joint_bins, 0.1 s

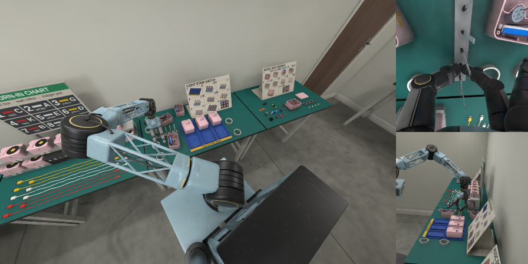R joints -47 70 -62 102 70 65 149, 698 68 848, -10 3 -99, -97 22 11, 0, tips 0 -13 175, 30 118 163, 0 7 178, -30 122 160. Torso joints 555. Camera 1 161 1698, 49 -34 -80, -57 -82 0

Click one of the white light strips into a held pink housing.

127 126 127 128 126 129 129 1 128 128 128 128 126 129 128 128 128 128 125 130 128
